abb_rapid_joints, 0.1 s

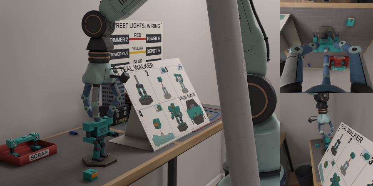R joints -18 0 119 -5 50 -41, 353 109 144, 3 0 -100, 48 88 2, 42, tips 0 -29 146, 25 15 146, -25 14 146. Torso joints 224. Base. Camera -304 788 370, 59 -79 -17, -80 -60 -1
MoveAbsJ [-17.6,0.2,118.7,-4.7,49.9,-41.3], vmax, fine, tool0;
g_MoveTo 42.0;
Set_thumb [0.0,-29.2,146.2];
Set_index [25.4,14.7,146.2];
Set_middle [-24.7,14.1,146.0];
Set_torso [223.8];
Set_base [0.0,0.0,0.0];

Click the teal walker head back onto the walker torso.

MoveAbsJ [-21.8,-1.8,116.7,-5.5,55.1,-43.5], vmax, fine, tool0;
g_MoveTo 43.7;
Set_thumb [0.0,-30.2,146.2];
Set_index [26.4,15.7,146.2];
Set_middle [-26.7,15.1,146.0];
